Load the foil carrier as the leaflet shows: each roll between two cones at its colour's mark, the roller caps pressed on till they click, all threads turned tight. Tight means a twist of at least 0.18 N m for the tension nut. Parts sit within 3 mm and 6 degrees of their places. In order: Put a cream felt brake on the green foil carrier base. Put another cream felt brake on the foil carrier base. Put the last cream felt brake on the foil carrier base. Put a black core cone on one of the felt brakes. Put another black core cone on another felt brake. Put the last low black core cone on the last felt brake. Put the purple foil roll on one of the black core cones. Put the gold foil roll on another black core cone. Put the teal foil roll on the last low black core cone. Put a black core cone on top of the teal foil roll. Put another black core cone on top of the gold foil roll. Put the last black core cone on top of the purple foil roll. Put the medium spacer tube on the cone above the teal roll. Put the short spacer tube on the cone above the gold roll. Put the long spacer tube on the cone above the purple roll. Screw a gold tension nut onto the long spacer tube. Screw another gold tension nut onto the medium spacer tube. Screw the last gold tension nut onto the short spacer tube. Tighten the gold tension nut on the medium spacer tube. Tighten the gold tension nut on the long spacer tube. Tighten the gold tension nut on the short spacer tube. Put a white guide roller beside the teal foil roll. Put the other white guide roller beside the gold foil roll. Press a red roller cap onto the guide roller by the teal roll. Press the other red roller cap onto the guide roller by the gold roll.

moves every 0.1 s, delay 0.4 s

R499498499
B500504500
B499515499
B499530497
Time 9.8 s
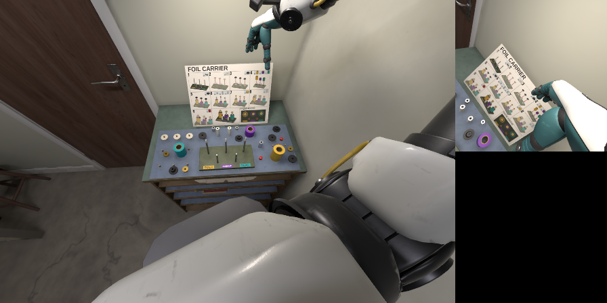C559 R523567385500600500458500591096t515488623i521606624m504606625r487607622l472604602e574485300

B498544496
B498552496
B497556496
B498553495
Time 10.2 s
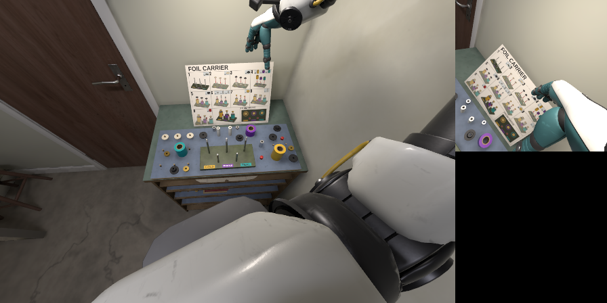C559 R522567385499600499458500591096t515488623i521606624m504606625r487607622l472604602e572485299

B498547496
B499534497
B499519498
hold
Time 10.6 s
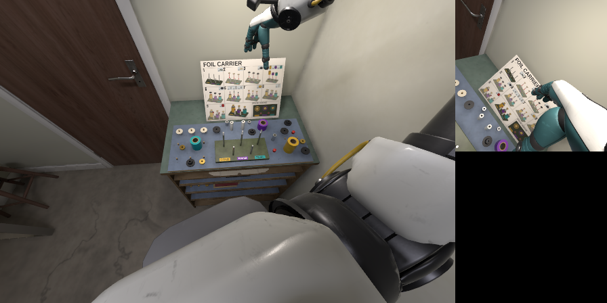C559 R523566385501600500457500590096t515488623i521606624m504606625r487607622l472604602e575484302

hold
hold
hold
hold
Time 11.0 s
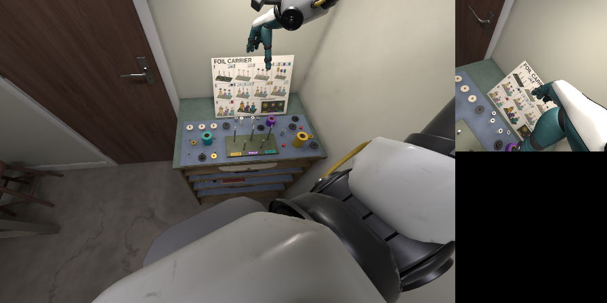C559 R524566386500600500458500591096t515488623i521606624m504606625r487607622l472604602e577486302

R494497496
hold
hold
hold
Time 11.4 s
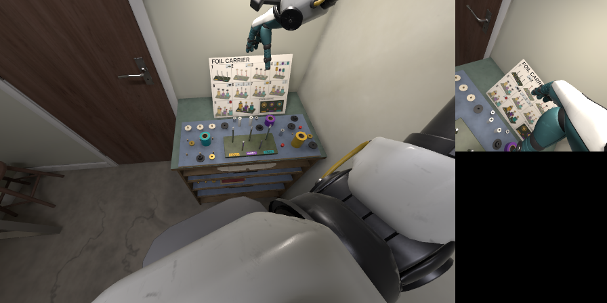C559 R523567385499600499458500591096t515488623i521606624m504606625r487607622l472604602e573485300

hold
hold
R498502498e502505501
R498506498e503510501
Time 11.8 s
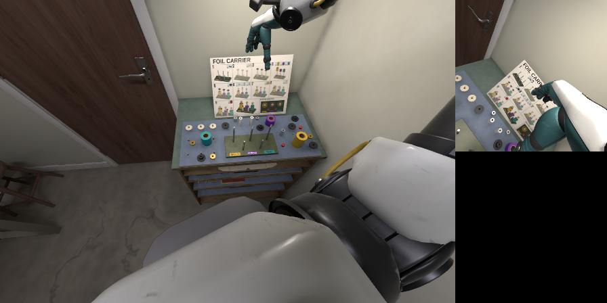C559 R523567385500600500458500591096t515488623i521606624m504606625r487607622l472604602e574485300

R499509498e503513501
hold
hold
hold
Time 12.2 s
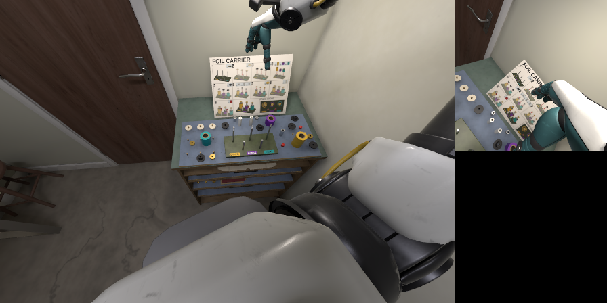C559 R523567385500600500458500591096t515488623i521606624m504606625r487607622l472604602e573485300

hold
hold
hold
Ri499500500m500493500r500499500
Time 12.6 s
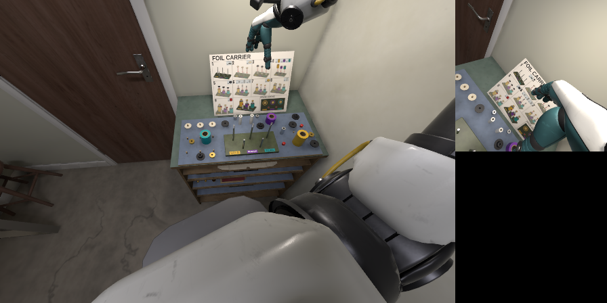C559 R523566385500600500458500591096t515488623i521606624m504606625r487607622l472604602e574485300

Ri497500500m500467494r500480501l501492504
Ri495500500m501445473r501448487l503463506
Ri495500500m502449457r502437457l507439486
Rm502472461r502458447l506447460
Rr502486461l505473456
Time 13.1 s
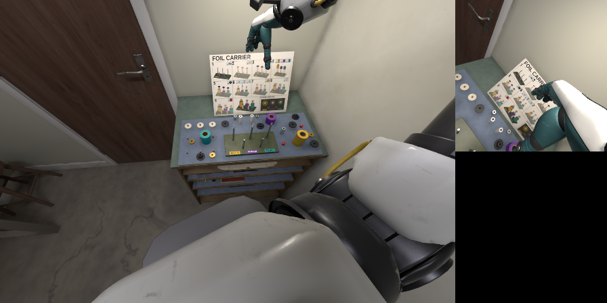C559 R523567385500600500458500591096t515488623i521606624m504602625r487605622l472604602e574485300

Rm500497492r501499487l501496474
Rm500500494r500500498l500500491
Rr500500498
Rr500501497l500500498 B500501502
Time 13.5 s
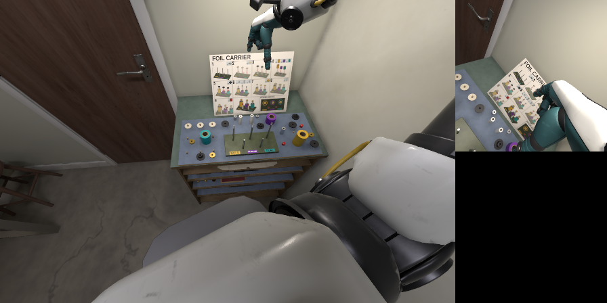C559 R523567385500600500458500591072t515488623i515605624m506544582r489540575l479539579e574485300

Rr500500498l500500498 B500504511
Rr500500498 B501507522
Rr500500499l500500498 B501507525
B500504516
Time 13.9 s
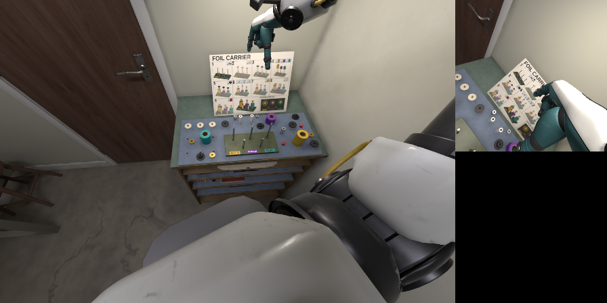C559 R523567385500600500458500591072t515488623i515605624m506544574r490540568l479538563e574485300

R499499500
hold
hold
hold
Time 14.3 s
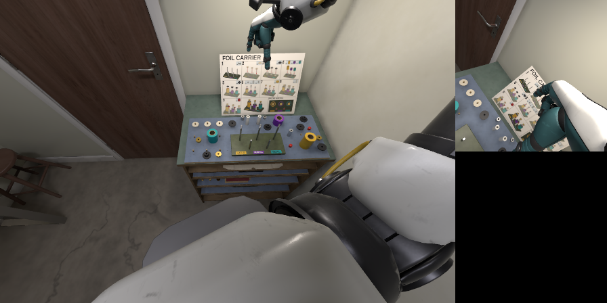C559 R523566385500600500457500591072t515488623i515605624m506544574r490540566l478539560e574485299

hold
hold
hold
R500499499
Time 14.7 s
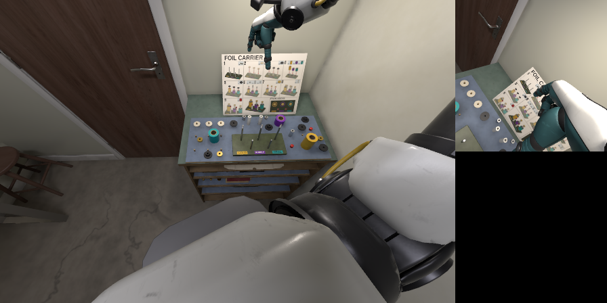C559 R524567385500600500458500591072t515488623i515605624m506544574r490540566l478539560e574486300

R502499500
R503498500
R504498500500501501500
R505497500
